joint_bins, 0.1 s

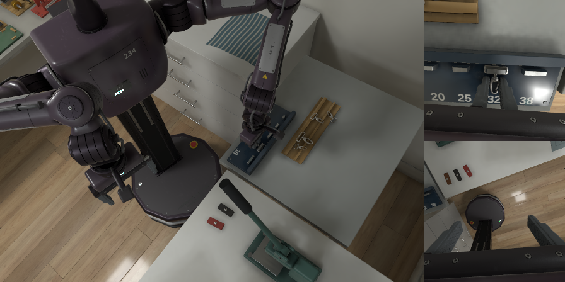R joints 149 34 -118 110 -84 46 156, 415 -156 378, 0 0 -100, 0 -100 0, 110. L joints 96 56 -123 115 -64 -8 -21, 389 248 26, 0 1 -100, 21 -98 -1, 16. Torso joints 810. Base. Camera 790 -106 1090, -42 20 -88, 61 79 -11

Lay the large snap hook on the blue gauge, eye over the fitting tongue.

128 128 128 128 128 128 128 255 128 128 128 128 128 128 128 59 128 128 128 128
